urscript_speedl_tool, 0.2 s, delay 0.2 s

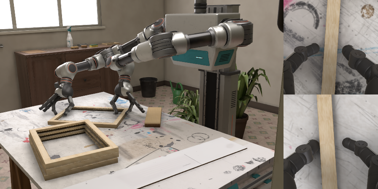R -421 491 1496, -12 84 -53, -98 -2 19, 34, tips 0 -27 145, 23 100 131, 0 25 147, -23 102 129. L -108 475 1441, -9 84 -53, -98 2 19, 33, tips 0 26 145, 23 -101 130, 0 -25 147, -23 -101 130. Base. Camera 511, -1 26 96, 100 2 0

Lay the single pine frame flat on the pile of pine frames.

speedl(in_tool([-0.001, -0.006, -0.001, 0.00, 0.00, 0.00]), a=5) # right
rq_move(185) # right
set_thumb([0.000, -0.005, -0.002]) # right
set_index([0.000, 0.000, 0.000]) # right
set_middle([0.000, 0.000, 0.000]) # right
set_ring([0.000, 0.000, 0.000]) # right
speedl(in_tool([-0.007, 0.000, 0.010, 0.00, 0.00, 0.00]), a=5) # left
rq_move(188) # left
set_thumb([0.000, 0.000, 0.000]) # left
set_index([0.000, 0.000, 0.000]) # left
set_middle([0.000, 0.000, 0.000]) # left
set_ring([0.000, 0.000, 0.000]) # left
set_base([0.000, 0.000, 0.00])
